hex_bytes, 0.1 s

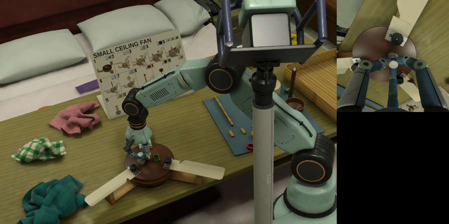R -168 1184 1142, -2 100 0, -61 -1 80, 14, tips 0 -14 146, 15 8 146, -12 7 146. Base. Camera 1290, -4 65 76, 100 6 0

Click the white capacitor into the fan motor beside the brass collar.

800800818800800800FFF800800800800800800800800800800800800
